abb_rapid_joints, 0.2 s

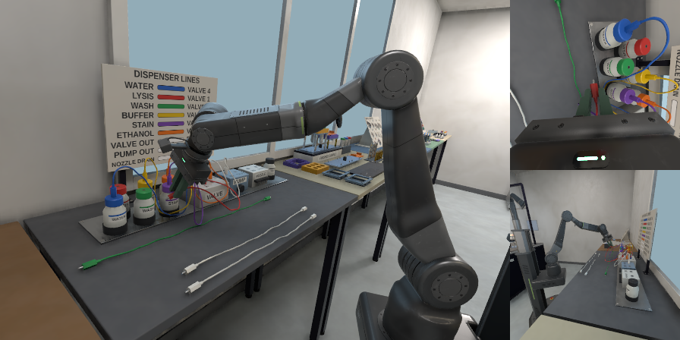R joints -8 33 70 -14 51 135, 703 -16 133, 46 -13 -88, 75 -48 46, 13. Torso joints 331. Base. Camera 370 615 410, 19 -94 -28, -97 -22 9
MoveAbsJ [-8.0,33.3,70.3,-14.1,50.9,135.3], vmax, fine, tool0;
g_MoveTo 13.3;
Set_torso [331.2];
Set_base [0.0,0.0,0.0];

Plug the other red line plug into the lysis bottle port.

MoveAbsJ [-9.0,34.5,66.9,-18.5,53.5,129.2], vmax, fine, tool0;
g_MoveTo 0.0;
Set_base [0.0,-0.1,0.0];
